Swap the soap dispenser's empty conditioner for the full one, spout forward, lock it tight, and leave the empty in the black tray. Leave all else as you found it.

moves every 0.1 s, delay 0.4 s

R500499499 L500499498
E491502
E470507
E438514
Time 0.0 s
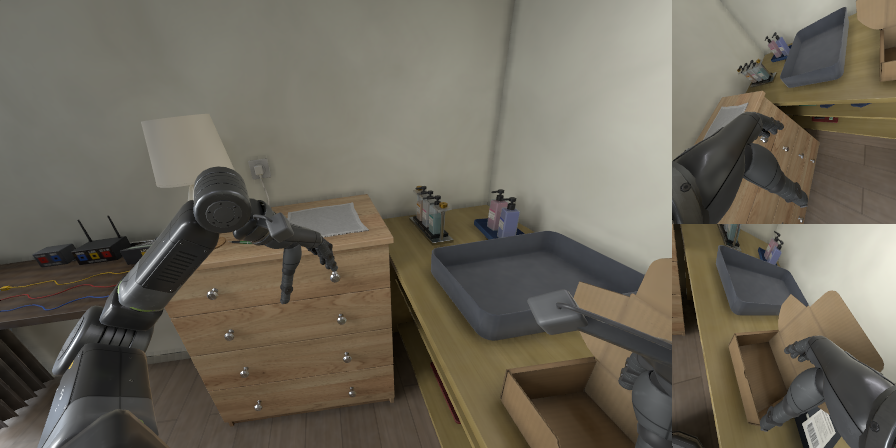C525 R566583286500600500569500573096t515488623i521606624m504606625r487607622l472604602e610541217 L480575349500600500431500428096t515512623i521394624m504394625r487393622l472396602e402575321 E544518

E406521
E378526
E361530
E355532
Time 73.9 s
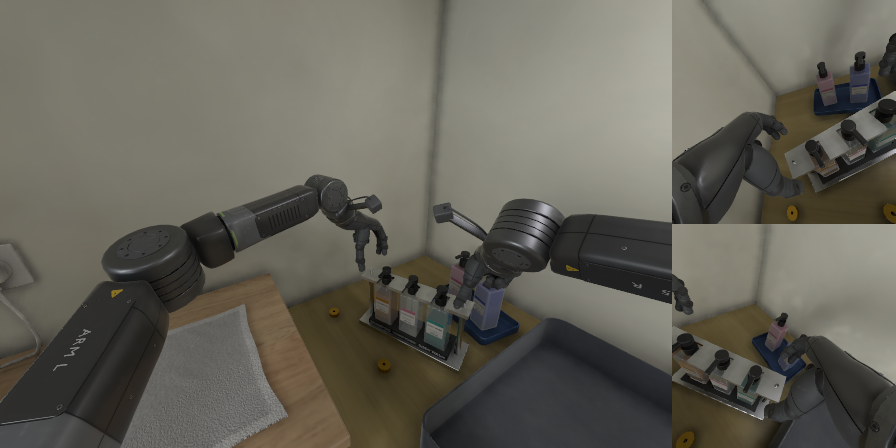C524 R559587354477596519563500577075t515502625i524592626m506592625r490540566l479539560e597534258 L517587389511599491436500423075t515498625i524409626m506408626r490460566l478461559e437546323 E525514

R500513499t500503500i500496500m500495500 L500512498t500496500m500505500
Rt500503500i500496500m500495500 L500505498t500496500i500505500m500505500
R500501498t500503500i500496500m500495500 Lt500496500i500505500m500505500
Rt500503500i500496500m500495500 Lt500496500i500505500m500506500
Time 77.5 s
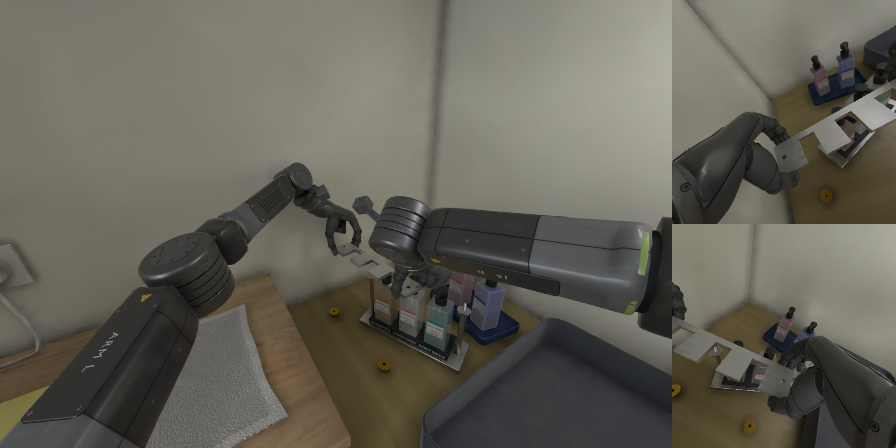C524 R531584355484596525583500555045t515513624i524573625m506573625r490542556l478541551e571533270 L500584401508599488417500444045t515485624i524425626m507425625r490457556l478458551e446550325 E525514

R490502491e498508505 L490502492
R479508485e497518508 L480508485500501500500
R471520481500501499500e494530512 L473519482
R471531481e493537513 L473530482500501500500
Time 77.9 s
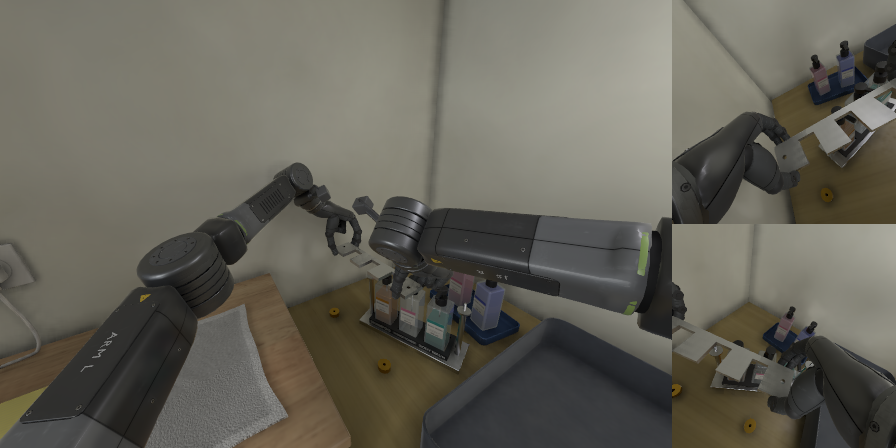C524 R531584355484596525583500555045t515513624i524573625m506573625r490542556l478541551e572533270 L500584401508599488417500444045t515485624i524425626m507425625r490457556l478458551e445550325 E525514

R482541487500501500500e496543512 L483541488e472519494
R494549494t500517498i499492499r500501500e500548509 L494549494e488521498
R501552498e501547505 L501552498e498523500
R502552499e500545503 L502551498e501524501
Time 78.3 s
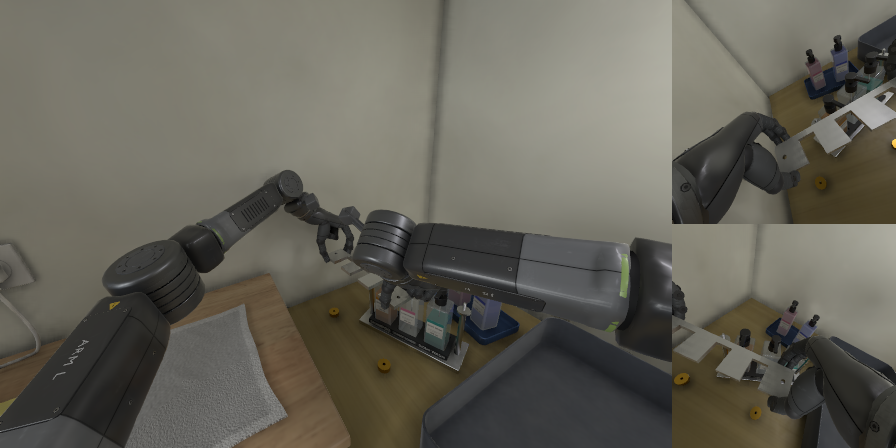C524 R524589351484596525584500555045t515513624i524573625m506573625r490542556l478541551e571539273 L493589396507599488417500445045t515485624i524425626m507425625r490457556l478458551e431553324 E525514

R500545499e498540501 L500544498e503521501
R499537498e497531500 L499536498e504518501
R500524498 L500523499
R501515498 L501515498500500500500
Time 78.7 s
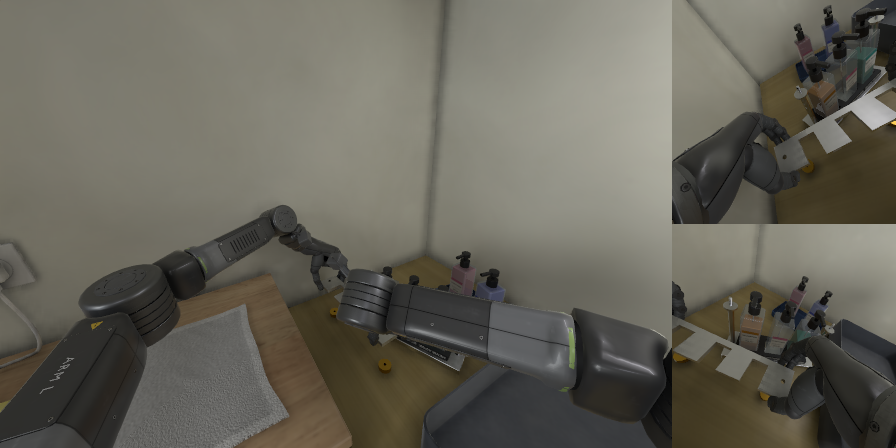C524 R519609348484596525584500554045t515513624i524573625m506573625r490543556l478541551e571558276 L489609393507599488416500446045t515485624i524425626m507425625r490457556l478458551e424562322 E525514

R501509499 L501509498
R500508499e498511499 L501507499
R500505499e498510499 L500504499
hold
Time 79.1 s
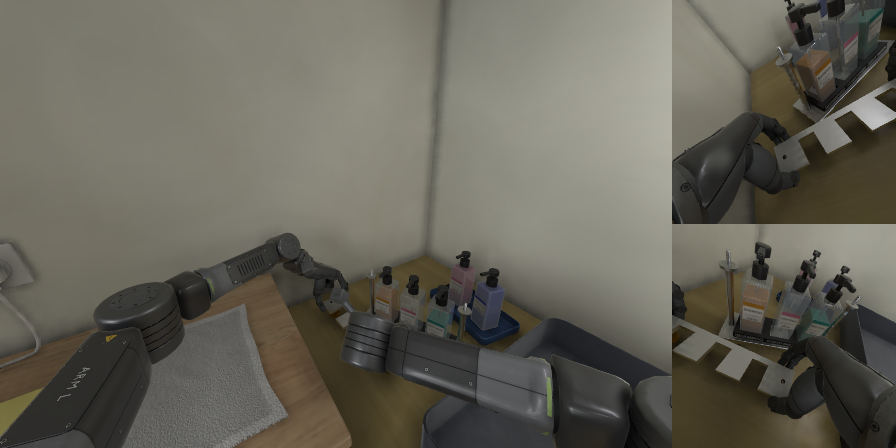C524 R519625347484596525584500554045t515513624i524573625m506573625r490543556l478541551e570571276 L489625393507599488416500446045t515485624i524425626m507425625r490457556l478458551e424569322 E525514

hold
hold
hold
hold
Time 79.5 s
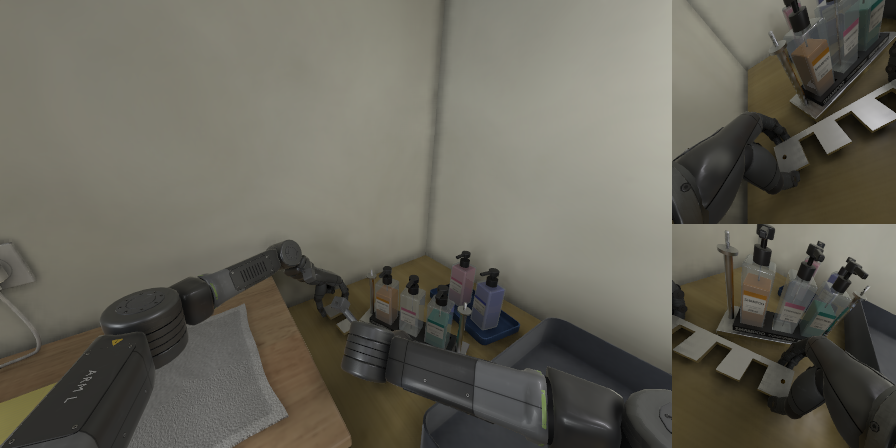C524 R519629348484596525584500554045t515513624i524573625m506573625r490543556l478541551e570575276 L489629393508599488416500446045t515485624i524425626m507425625r490457556l478458551e425571322 E525514

hold
hold
hold
hold
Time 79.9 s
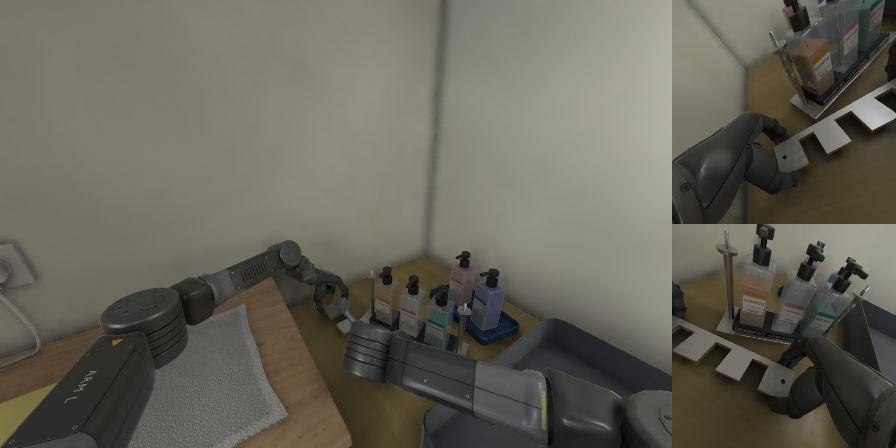C524 R519629348484596525584500554045t515513624i524573625m506573625r490543556l478541551e570575276 L489629393507599488416500446045t516485624i524425626m507425625r490457556l478458551e425571322 E525514

Rt500517498 Lt502484497i498508498m500508498
Rt500508499i500496499m500496499 Lt501492499i499504499m500504499
R500497498t500499500i500501500m500501500 Lt500501500i501500500m499500500
L501497498i501499500m500499500
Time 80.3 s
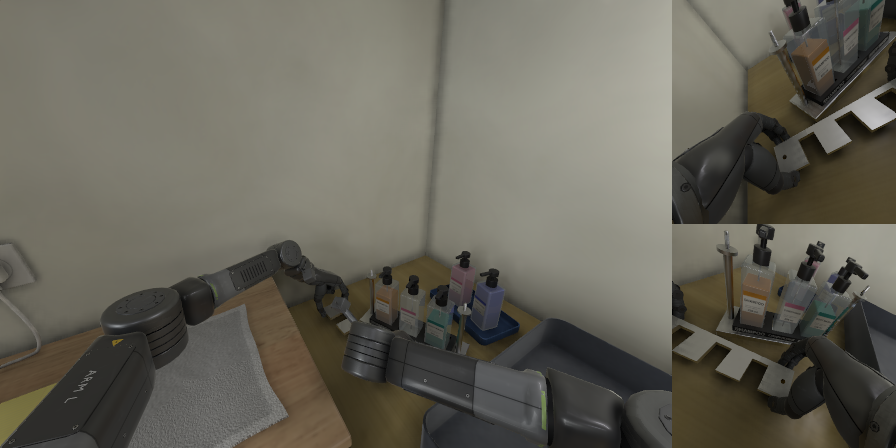C524 R519629348484596525584500554045t515513624i524573625m506573625r490543556l478541551e570575276 L489629393507599488416500446045t516485624i524425625m507425625r490457556l478458551e425571322 E525514

R500495499t500498500i500502500m500502500 L501494498t500501500i500498500m500498500
R501486499t500498500i500502500m500502500 L500485499t500501500i500497500m500497500
R501473498t500497500i500503500m500503500 L500473499t500503500i500496500m500496500
R502459494500499500500t500493500i500511500m500510500r500498504l501498502 L502458497500498500500t500507500i500491500m500491500r500501502l500500502
R503450487499498499500t500489500i500515500m500515500r500499503l500498505 L505446495500496500500t500504500m500493500r500502506l501502505e496474499
R507451475498495498500t500492500r500497504 L509441494501490501500i499495500r500502504l501503506e496468499
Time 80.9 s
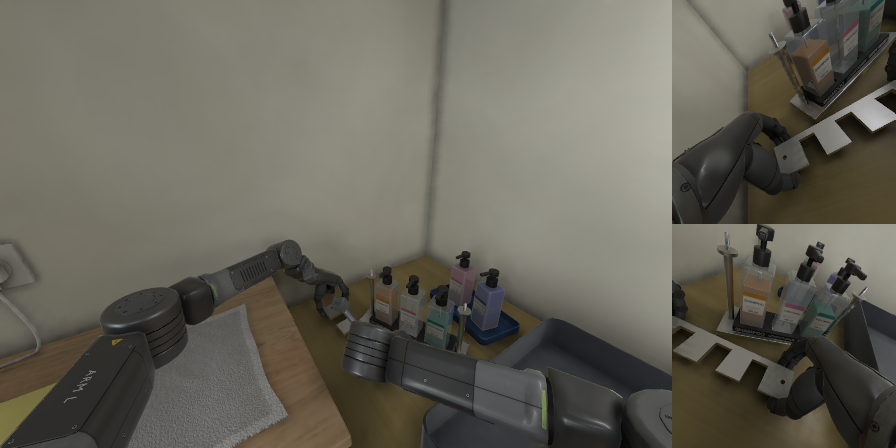C524 R519629347484596525584500554049t515511625i524575625m506575626r490543556l478541551e570574276 L489629393507599488416500445049t515487624i524424625m507423626r490457556l478458551e424571322 E525514

R509457462497493497500t500497500r500499505e523466491 L515441491501484502500r500502507l500502503e497467498
R512463455496492496500e525463488 L520445489501480503500l500500502e502467497
R512464453496492496500r500500504l501500502e523458485 L524448487501478503500r500501505l500500502e508466497
R512465453495492496500e522454481 L528459485501476503500r500500502
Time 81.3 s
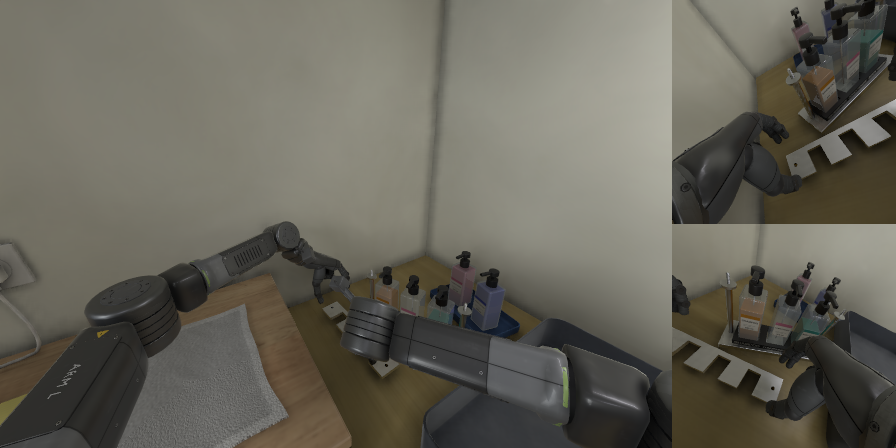C524 R520614345485596524583500555065t515505625i524585626m506584626r490541559l479540553e573566276 L490613393508599488418500443062t515492624i524416625m507416626r490458558l478458553e423563322 E525514

R512465453495492496500r500500502e519453478 L531469484501475502500r500500501l500500502
R511465454495492496500l500500502 L534480483501475502500
R511465454495491496500e516458472 L536487483501475503500l501500501
R511465453495491496500l500500502e514452466 L538493482501475503500
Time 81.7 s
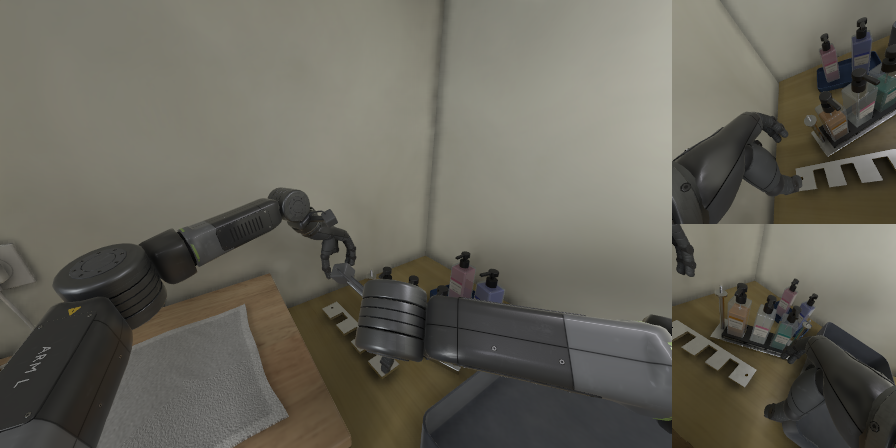C524 R525596326488598518576498565075t515502625i524591625m506591626r490540564l478539557e585546269 L499588389507599492439498421063t515492624i523414625m506415626r490460565l478460557e424546320 E525514

R512465453495492496500e513459465 L538495482501475503500
R511464453495492496500e513465464 L538496481501474502500
R511466454495492496500e512469462 L538499481501475502500
R510467457496492496500e512476464 L536498482501477502500
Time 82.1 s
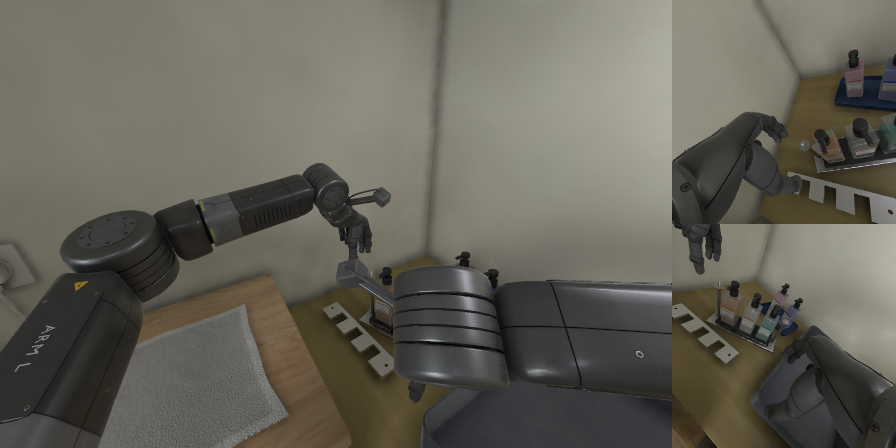C524 R529583309491599511568498573075t515502625i524591625m506591626r490540566l479539558e591533261 L511581383506600495467497406063t515492624i523414625m506415626r490460566l478460559e433538321 E525514

R509472462496493497500e511483468 L532499484501479503500
R506481475497496498500e507488477 L524498489501484502500
R502491489 L515498492501490501500
L506500496500495500500
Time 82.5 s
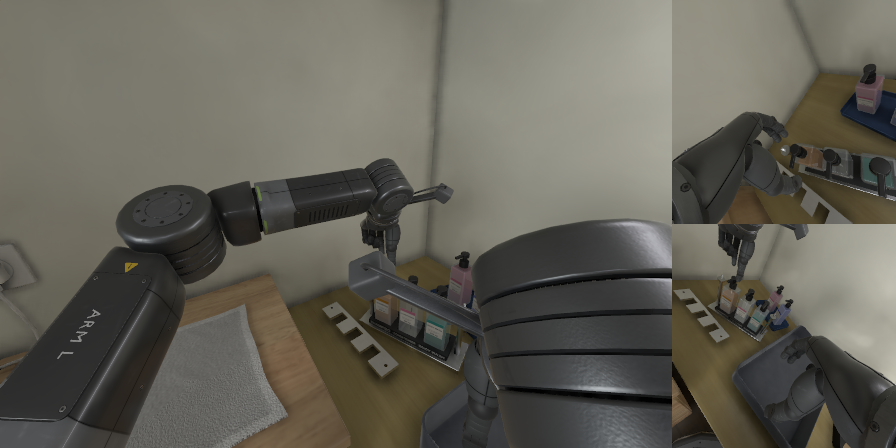C524 R534567288497600504558498581075t515502625i524591625m506591626r490540566l479539560e597514242 L529580375503600499507498400063t515492624i523414625m506415626r490460566l479460559e458531319 E525514

hold
R498499500
L499498499500500500500
hold
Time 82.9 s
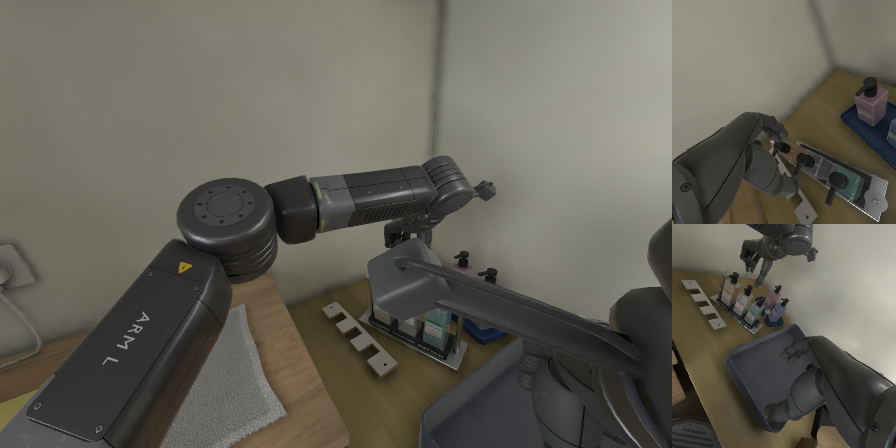C524 R536560279499600501554499584075t515502625i524591625m506591626r490540566l479539560e599511236 L537580372500600500527500404063t515492624i523414625m506415626r490460566l479460559e470531316 E525514

hold
hold
hold
L499499500
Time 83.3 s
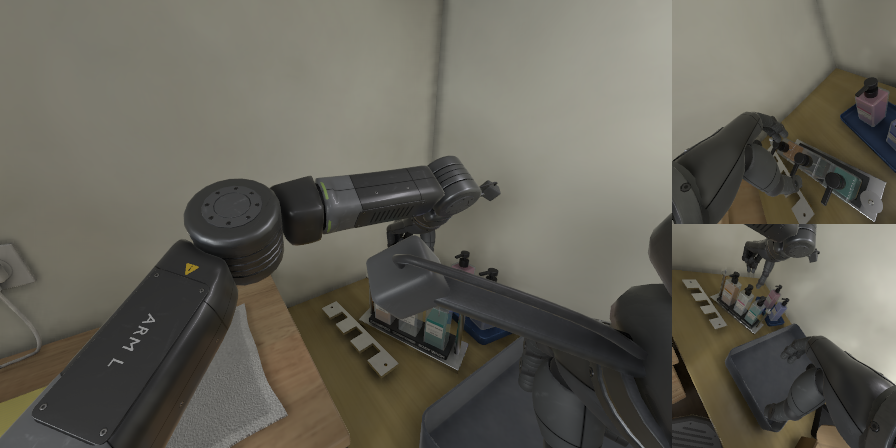C524 R536560279499600501554500584075t515502625i524591625m506591626r490540566l479539560e599511236 L538580371501600500528500404063t515492624i523414625m506415626r490460566l479460559e471531316 E525514

R498500500 L498499500
hold
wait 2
R500499499500499500500 L500506499t500497500i500503500m500503500
L501513499t500495500i500505500m500505500
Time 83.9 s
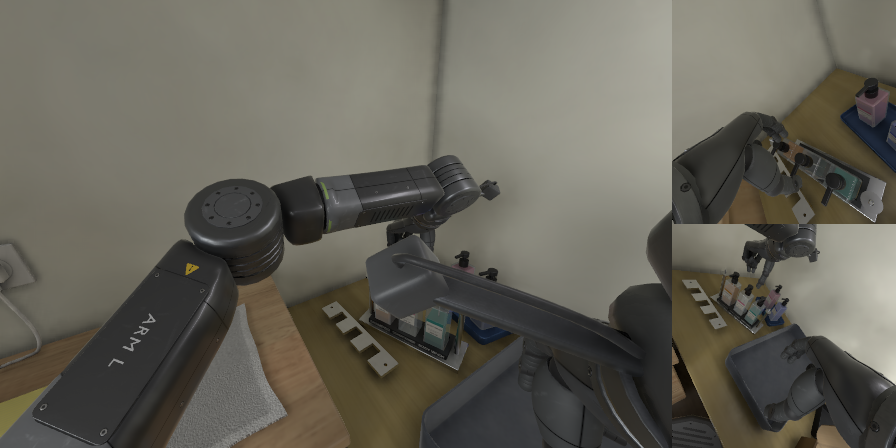C524 R536561279499600501554500584075t515502625i524591625m506591626r490540566l479539560e598511236 L537580372501600500528500404063t515492624i523414625m506415626r490460566l479460559e471531316 E525514

L501520500500500501500m500505500
L501520500t500495500i500505500m500505500
L500518499t500496500i500505500m500505500
L499512499t500496500i500505500m500506500
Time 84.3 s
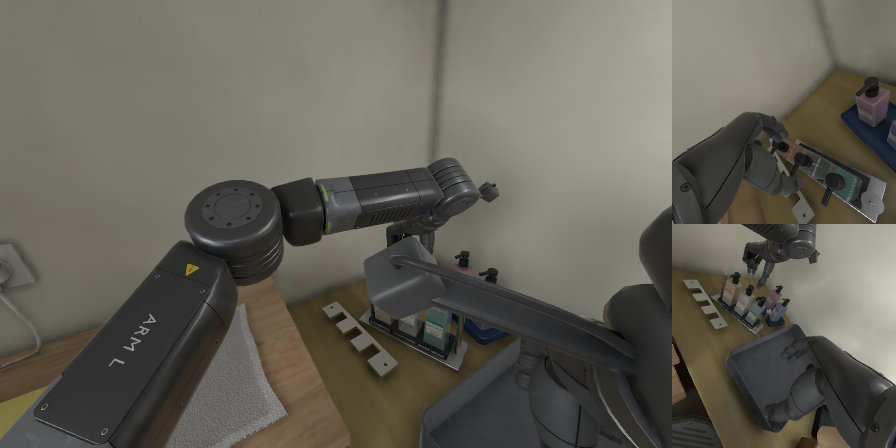C524 R536561279499600501553500585075t515502625i524591625m506591626r490540566l479539560e599511236 L538582372500600500528500404060t515491624i523416625m506416626r490460566l479460559e471532317 E525514

L499506499t499496500i500505500m500506500
Lt499496500i500505500m500506500
Lt500496500i500505500m500506500
Lt500496500i500505500m500506500
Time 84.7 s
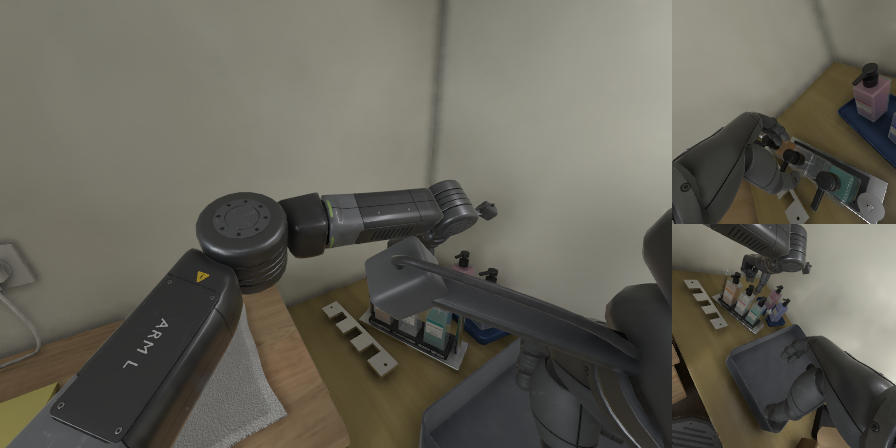C524 R536561279499600501553500585075t515502625i524591625m506591626r490540566l479539560e599511236 L538590372500600500528500404048t516485624i523422625m506422626r490460566l479460559e471536318 E525514

Lt500496500i500505500m500506500
Lt500496500i500505500m500506500
Lt500495500i500505500m500506500
Lt500495500i500505500m500506500
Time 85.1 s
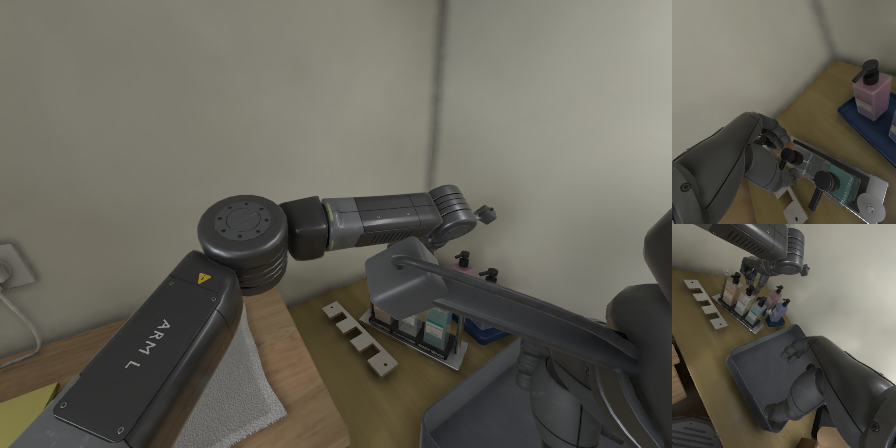C524 R536561279499600501553500585075t515502625i524591625m506591626r490540566l479539560e599511236 L538591372500600500528500404036t515480624i523429625m506431626r490460566l479460559e471537318 E525514

Lt500495500i500505500m500506500
Lt500495500i500505500m500506500
Lt500495500i500505500m500506500
Lt500495500i500505500m500506499
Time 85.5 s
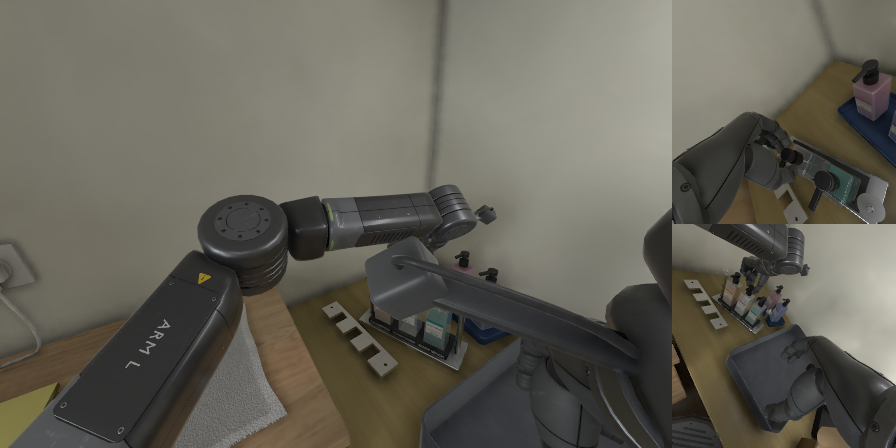C524 R536561279499600501553500585075t515502625i524591625m506591626r490540566l479539560e599511236 L538591372500600500528500404024t515475625i523435625m506438626r490460566l479460559e471537318 E525514

Lt500500499m500501499
Lt500492498i500503499m500504498
Lt501485496i499505498m499507497r500500497l500500498
Lt501482495i499506497m499508496
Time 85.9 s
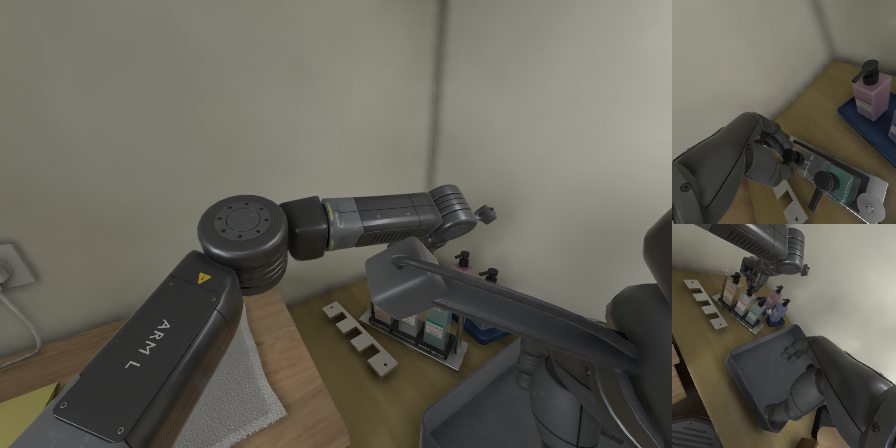C524 R536561279499600501553500585075t515502625i524591625m506591626r490540566l479539560e599511236 L538591372500600500528500404016t515472625i524440626m507443626r490460566l479460559e471537318 E525514

Lt501486496i499505498m499506497r500500497l500500497
Li499506498r500500497
Lt501488497r500500497l501500498
Lr500500497l501499498
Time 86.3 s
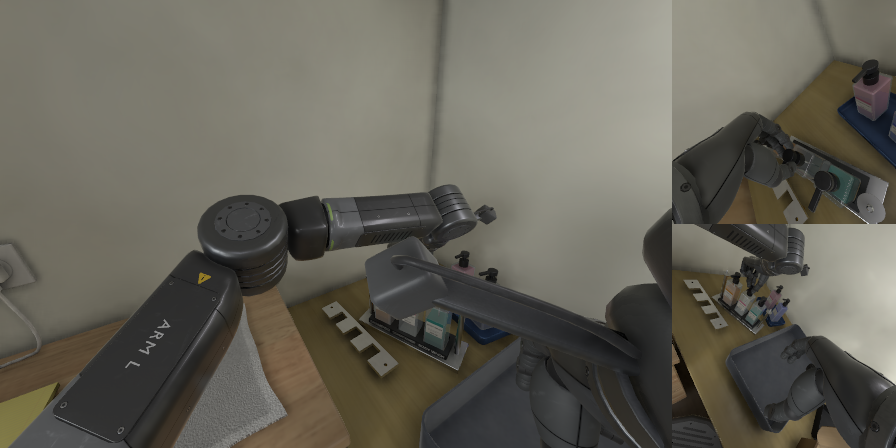C524 R536561279499600501553500585075t515502625i524591625m506591626r490540566l479539560e599511236 L538591372500600500528500404014t515471625i524441626m506444626r490460564l479460558e471537318 E525514

L499497499
L499490499r500500497l500500498e501493497
L499480499
L500468499r500499498l500500498
L500461499
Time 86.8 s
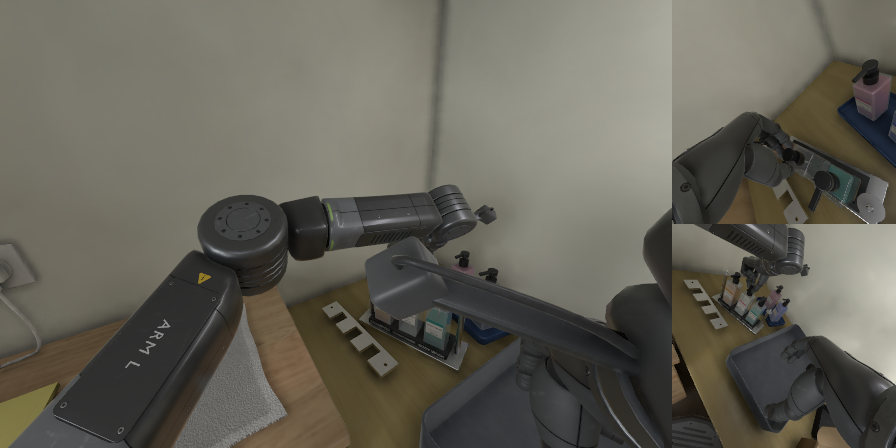C524 R536561279499600501553500585075t515502625i524591625m506591626r490540566l479539560e599511236 L538591372500600500528500404013t515470624i524440625m506444625r490460561l479460555e471537318 E525514

L500455499
L500451499r499499499l500499499
L499450499e510483487
L499451499e513483485
